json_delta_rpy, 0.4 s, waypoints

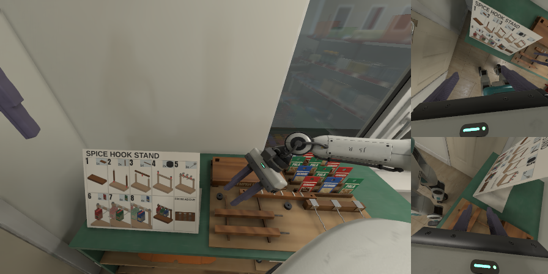R 348 -262 940, 23 60 -77, 97 -21 12, 44. L 413 150 1279, 0 0 -100, 0 -100 0, 128. Base. Head -30 36. Camera 145 -44 1385, 70 -41 -59, -50 -87 0

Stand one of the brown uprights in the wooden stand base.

{"right": {"position": {"x": -8.0, "y": -20.0, "z": -83.5}, "rotation": {"roll": 7.1, "pitch": 5.8, "yaw": -19.8}}, "left": {"position": {"x": 0.4, "y": 0.1, "z": -0.1}}, "base": {"forward": -0.2, "left": 0.0, "turn_left": 0.0}, "head": {"pan": 0.1, "tilt": 0.0}}
